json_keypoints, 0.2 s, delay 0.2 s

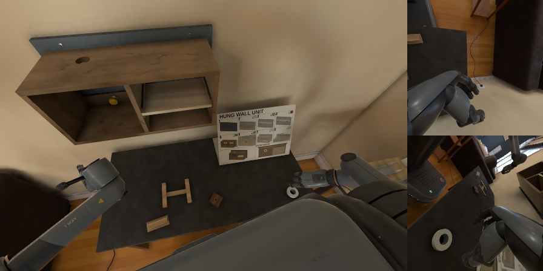R 236 -538 113, 38 -9 -92, 30 95 3, 44, tips 17 5 123, 27 88 125, 6 44 75, -13 40 66. L 532 310 266, 81 54 -24, 33 -7 94, 36, tips 17 -20 124, 26 -73 124, 6 -73 124, -13 -40 67. Base. Head -21 54. Camera 119 -26 868, 56 -21 -80, -35 -94 0
{"right": {"points": [190.4, -527.4, 224.0, 226.2, -568.9, 112.5, 245.4, -507.4, 114.4], "thumb": [16.6, 4.9, 123.1], "index": [27.3, 87.9, 124.9], "middle": [5.6, 43.6, 75.0], "ring": [-13.1, 39.8, 66.4]}, "left": {"points": [434.8, 244.7, 294.9, 540.9, 307.5, 292.2, 522.2, 311.6, 239.4], "thumb": [16.7, -20.2, 123.6], "index": [25.9, -72.9, 124.5], "middle": [5.6, -72.9, 124.5], "ring": [-13.1, -40.0, 66.8]}, "base": [0.0, 0.0, 0.000], "head": [-0.363, 0.934]}

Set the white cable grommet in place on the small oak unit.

{"right": {"points": [169.3, -540.2, 185.0, 209.0, -580.3, 74.4, 227.3, -519.2, 77.2], "thumb": [16.7, 5.2, 123.1], "index": [27.0, 87.3, 124.9], "middle": [5.6, 43.6, 74.3], "ring": [-13.3, 40.3, 66.2]}, "left": {"points": [434.9, 244.7, 295.0, 540.9, 307.5, 292.3, 522.3, 311.6, 239.7], "thumb": [17.0, -19.6, 123.2], "index": [25.7, -72.2, 124.5], "middle": [5.6, -73.1, 124.1], "ring": [-13.2, -40.2, 66.3]}, "head": [-0.361, 0.933]}
